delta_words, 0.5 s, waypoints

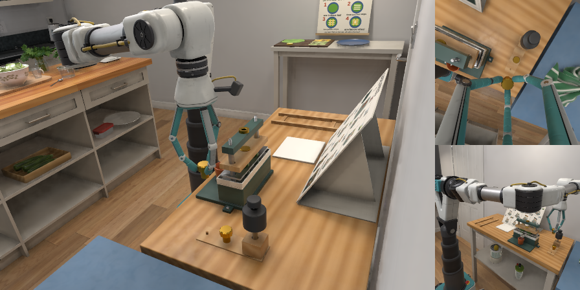R -58 355 616, 0 100 0, -55 0 -83, 25, tips 0 -19 199, 16 9 199, -16 9 200. Base. Camera 539, -3 44 89, 100 8 0

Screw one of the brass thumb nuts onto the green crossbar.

R right 40 up 50 away 60 ccw 49 close 15t500509498i488492496m513491495 B500500500
